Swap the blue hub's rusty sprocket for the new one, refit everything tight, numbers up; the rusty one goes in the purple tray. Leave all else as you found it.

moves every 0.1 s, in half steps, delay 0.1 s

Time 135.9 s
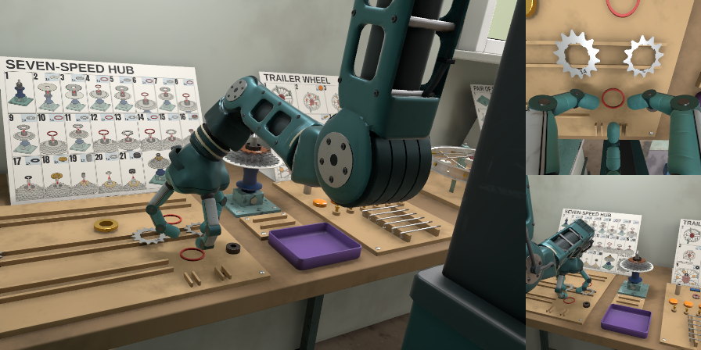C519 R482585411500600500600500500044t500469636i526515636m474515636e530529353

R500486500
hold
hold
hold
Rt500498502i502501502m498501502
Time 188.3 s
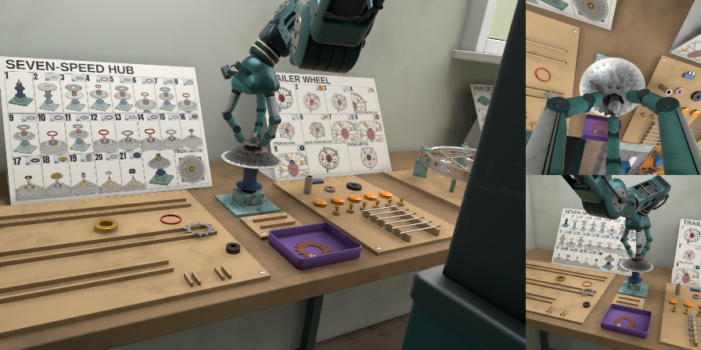C519 R502556475506600503596493526042t500472652i527515652m474515653e524503412

R504504505
R505500503501502503500
R505500503
R505502503498502504500
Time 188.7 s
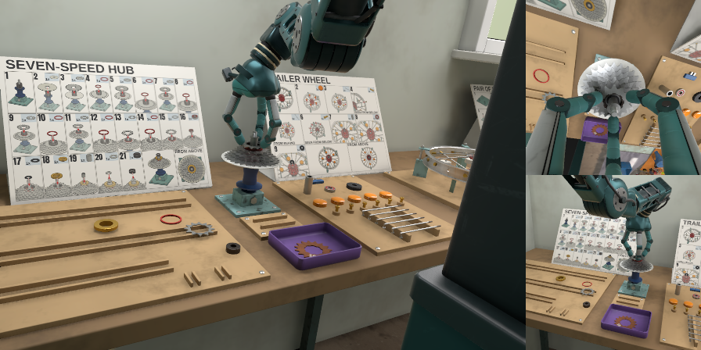C519 R503557475505600503596494526042t500472652i526515652m474515653e524502413

R504502502496500507500
R502504501496498507500
R502506501497500505500
R500506500498500504500
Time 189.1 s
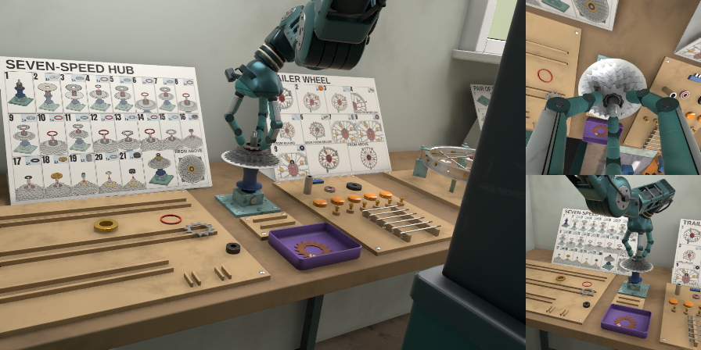C519 R503558476501600501596499526042t500472652i526515652m474515652e525501414

R500506500
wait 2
R500504500m514492494
Rt500506498i490494496m510494496
Rt500499500i497498499m503498499
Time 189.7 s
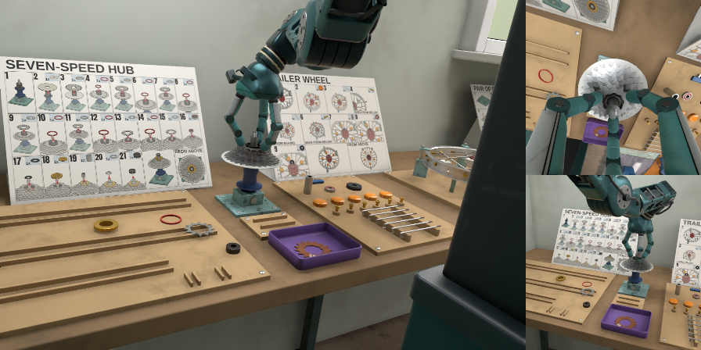C519 R503558476500600501597500526042t500472652i527515652m474515652e526501414

Rt500495500i502501500m497501500
Rt500494501i503502500m497502500
Rt500494501m496502500
R500500500t500496500i503502500m496502500
R498490499t500497500
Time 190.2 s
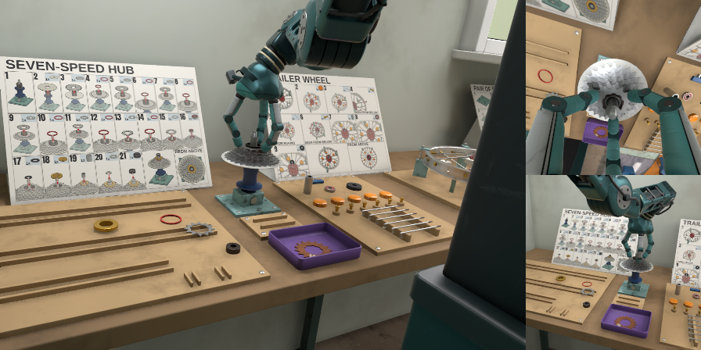C519 R503559476500600500597500526051t500466653i529517652m471517652e526501414

R500476500t500499500i500500501m499500500
R500456500t500501500i499500500m501500500
R500442500t500502500
R498450499
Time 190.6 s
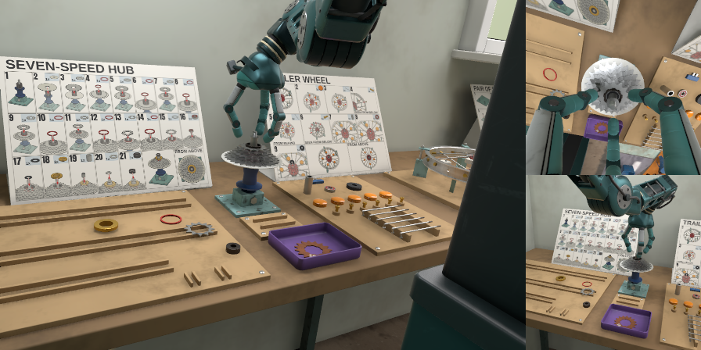C519 R503552476500600501597500526053t500465652i530517653m470517652e526501414

R498466499
R500484500
hold
hold
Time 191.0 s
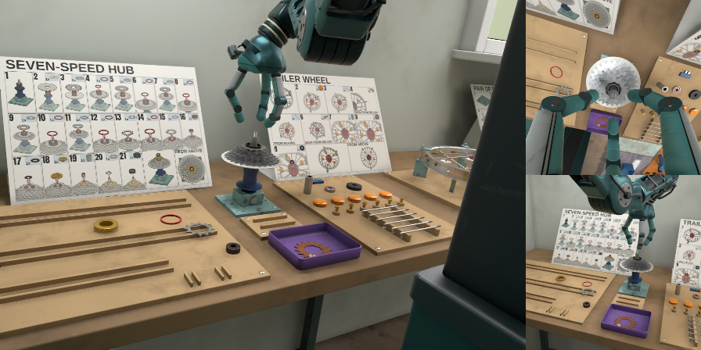C519 R503546476500600500597500526051t500466652i529517652m470517652e526500415

hold
Rt500493502i506504502m494503502
Rt500476504i521512504m480512504
Rt500464502i534520502m466520502
Rt500462498i536521498m465520498
Rt500473496i524514496m476514496
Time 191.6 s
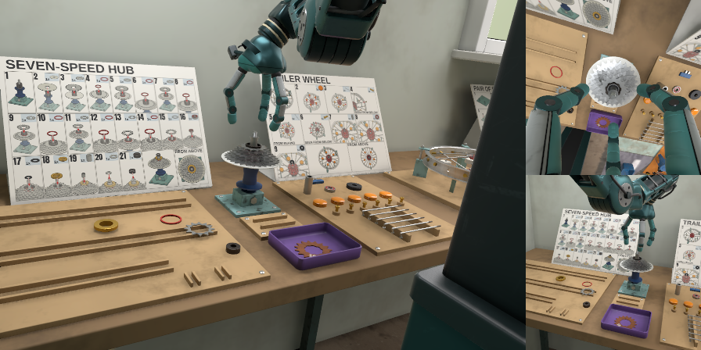C519 R503546476500600500597500526097t500443656i549528657m451528656e526500415

hold
hold
hold
hold
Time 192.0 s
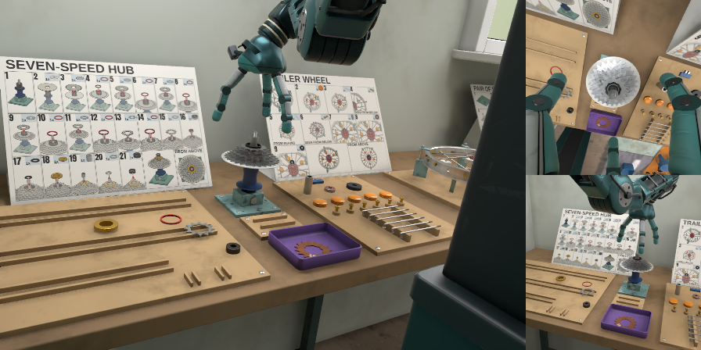C519 R503546476500600500597500526148t500417653i572542653m428542653e526500415

R498500499t500506500i498499500m502499500
R496500498500502500500t500514500i493496500m507496500
R494498494500504500500i490494500m510494500
R491498491500506500500t500509500i491495500m509495500
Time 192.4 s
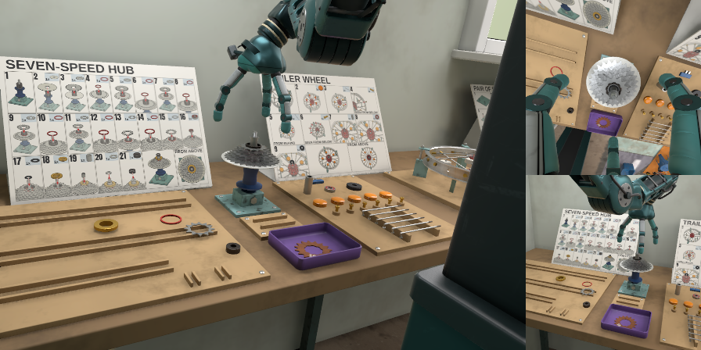C519 R503546475500600500597500526141t500423653i569540653m431540653e525500415

R489498487500508500500t500505500i491495499m509495499
R485498485500510500500t500504500i491495500m509495500
R482498483500510500500t500504500i491495500m510494500
R478498482500512500500t500506500i490494500m510494500
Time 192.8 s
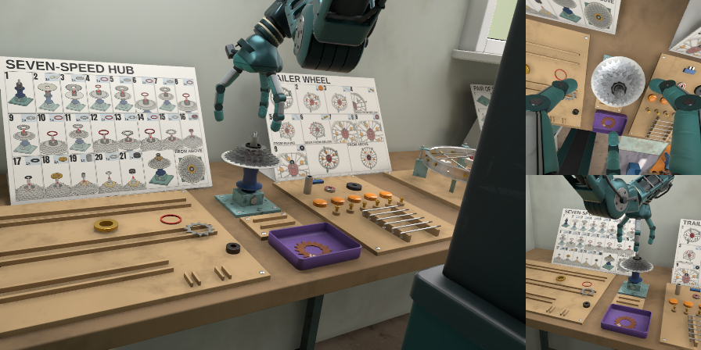C519 R500545473500600501598500520115t500433653i557533653m443533652e524503412

R475498478500514500500t500507500i490494500m510494500
R475498475500516500500t500508500i490494500m510494500
R473502474498518499500t500508500i490494499m510494499
R471502473500518500500t500508500i490494494m510494494
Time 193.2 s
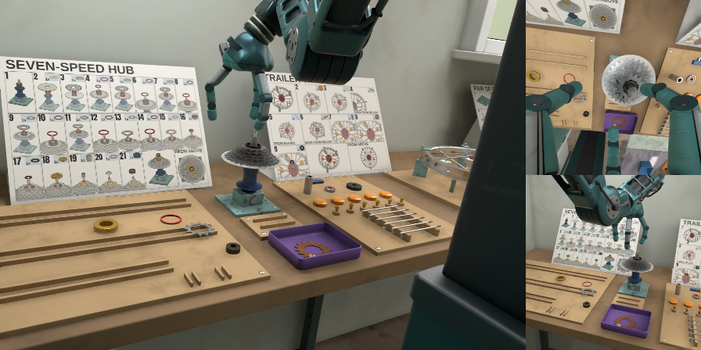C519 R495545468500600501600500510092t500441653i545526653m455526653e522507408

R471504473499516502500t500508500i490494489m510494489
R473506474499516502500t500509500i490494486m510494486
R472508476500518500500t500512493i496498493m504498493
R473510474500518500500t500512489i497498495m503499495
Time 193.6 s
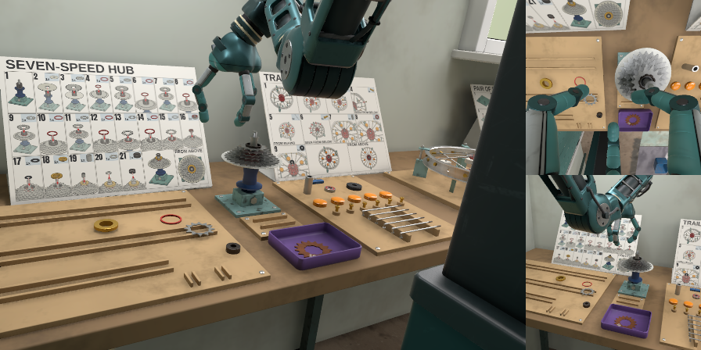C519 R489546463500600500600500497063t500452653i531518642m469518642e520511402

R471514473500516500500t500511486
R471516473500516500500t500507495i497498497m503498497
R473520474500516500500t500502504i494497497m506497497
R473524474500518500500t500498503i501500500m499500500
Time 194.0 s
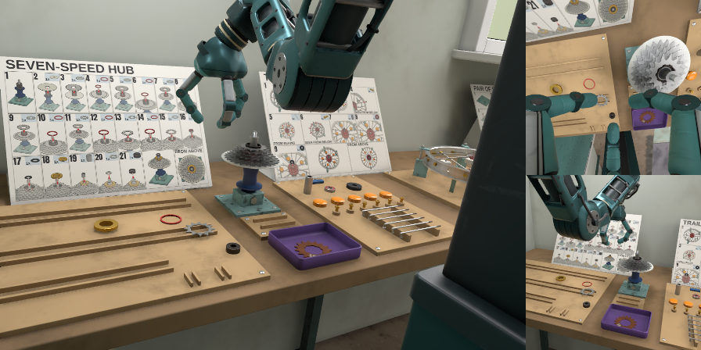C519 R483549457500600500599500484048t500467639i527516637m473516637e518515396

R473528474500518500500t500501495
R475530475500516500500t500501494
R475534478500514500500t500501496
R476538481502514501500
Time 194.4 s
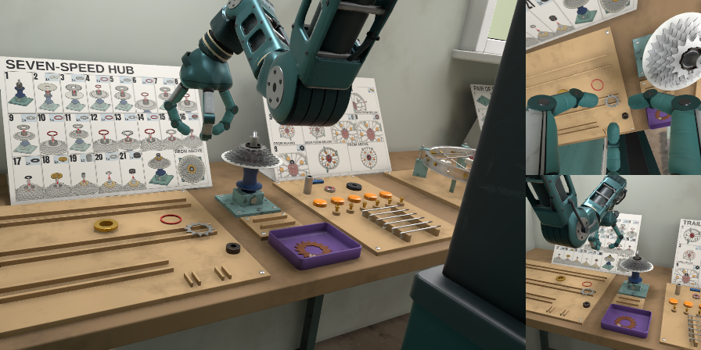C519 R478553452500600500596500473047t500467640i527516637m473516636e516519389

R479542480502512501500t500500499
R481542481500512500500
R483544484500510500500
R484544487500510500500
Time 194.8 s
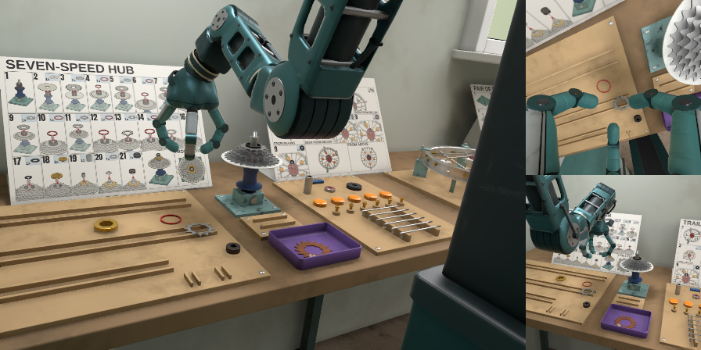C519 R473563447500600500593500462048t500468637i528516637m472516637e516521383

R487546486500508500500
R488546489502506501500
R490546490502506501500
R491544491500506500500
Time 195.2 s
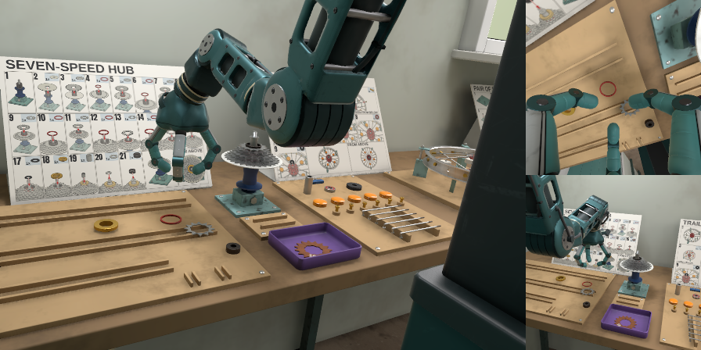C519 R470573445500600500590500456048t500468637i528516637m472516637e516523379

R492538494500506500500
R494532494
R494526494502502501500
R496520495500502500500
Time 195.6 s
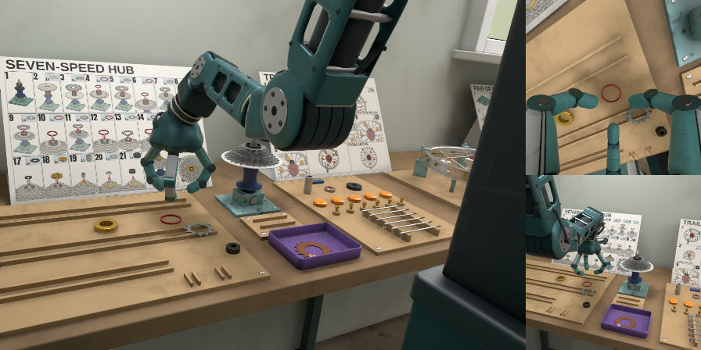C519 R468582443500600500588500453048t500468637i528516637m472516637e516523378

R497514496500502500500
R498508499
hold
hold
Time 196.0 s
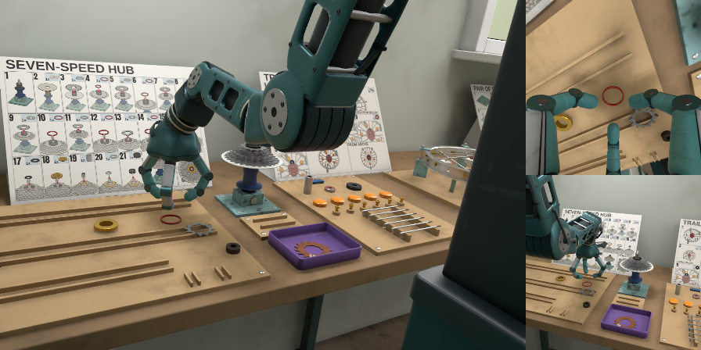C519 R467585443500600500588500452048t500468637i528516637m472516637e516524377

hold
R500510500
R500522500
R500534500
